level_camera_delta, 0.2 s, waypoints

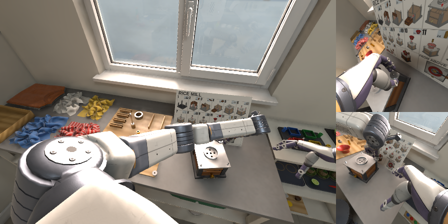R 469 531 278, -43 90 -8, -17 0 99, 96, tips 15 -12 123, 21 106 124, 4 106 125, -13 107 122, -28 104 102. L 275 622 442, 1 100 0, 82 -1 -57, 30, tips 15 -24 125, 24 -69 126, 7 -69 126, -10 -40 66, -22 -39 60. Base. Camera 754, 0 69 72, 100 0 0

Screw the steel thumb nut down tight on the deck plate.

R499499500500501500500t500500500i500500500r500500500l500500500 L499501499499486501499t500499499i500500500m500500500r500500499l500500499 B500500500
